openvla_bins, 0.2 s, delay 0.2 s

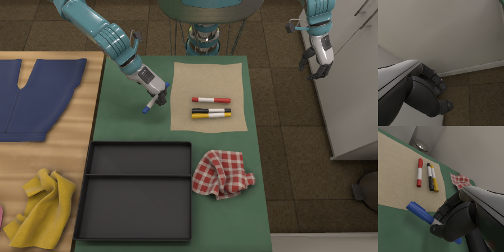R -106 -96 731, -2 37 93, 81 55 -21, 10, tips 15 31 124, 20 55 125, 4 57 125. L 407 -187 764, -3 40 92, -59 -75 30, 25, tips 15 -27 125, 22 -66 125, 5 -67 126. Base. Camera 699, 1 -38 -93

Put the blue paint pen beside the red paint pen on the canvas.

166 118 132 128 147 172 0 128 128 128 128 128 128 128 128 128 128 128 128 128 128 128 66 128 128 128 128 128 128 128 128 128 128 128 128
